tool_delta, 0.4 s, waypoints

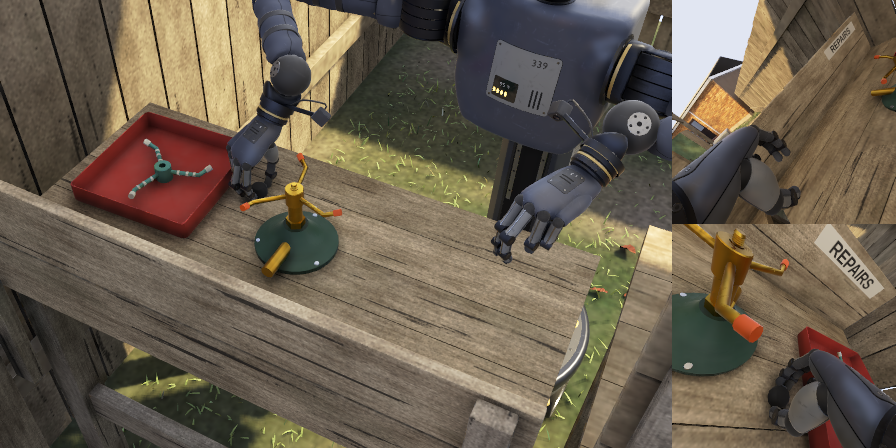R -142 963 1053, 0 100 0, -72 0 -69, 28, tips 15 23 124, 24 66 126, 6 66 125, -10 40 66, -22 39 59. L 261 779 727, -26 94 -22, 79 34 52, 44, tips 15 -18 124, 24 -76 125, 6 -76 126, -10 -40 66, -22 -39 60. Camera 980, 0 71 70, 100 -1 0

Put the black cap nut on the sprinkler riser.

R500500480500500497482t501512497i499495499m500493498r500500496l501500497 L500500500500500500499t500500500i500501500m500499500r500500500l500500499
